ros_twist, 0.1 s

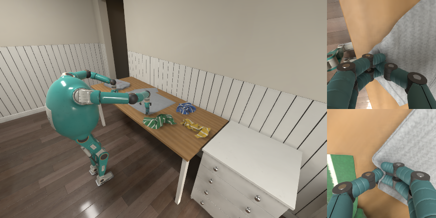R 568 -259 824, 0 -1 -100, 71 70 0, 0, tips 0 -6 142, 12 7 144, -12 6 144. L 467 245 824, 1 -1 -100, 98 -21 1, 0, tips 0 -1 140, 12 -2 143, -12 0 142. Base. Camera -240 -1249 1666, 63 58 -52, 70 -71 5

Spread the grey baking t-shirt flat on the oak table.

right_twist: {linear: {x: -0.017, y: 0.006, z: 0.037}, angular: {x: 0.00, y: 0.00, z: 0.00}}
right_gripper: {position: 0.000}
right_thumb: {thumb_x: 0.000, thumb_y: 0.000, thumb_z: 0.000}
right_index: {index_x: 0.000, index_y: 0.000, index_z: 0.000}
right_middle: {middle_x: 0.000, middle_y: 0.000, middle_z: 0.000}
left_twist: {linear: {x: -0.008, y: 0.000, z: 0.041}, angular: {x: 0.00, y: 0.00, z: 0.00}}
left_gripper: {position: 0.000}
left_thumb: {thumb_x: 0.000, thumb_y: -0.012, thumb_z: 0.000}
left_index: {index_x: 0.000, index_y: 0.000, index_z: 0.000}
left_middle: {middle_x: 0.000, middle_y: 0.000, middle_z: 0.000}
cmd_vel: {linear: {x: 0.000, y: 0.000}, angular: {z: 0.00}}
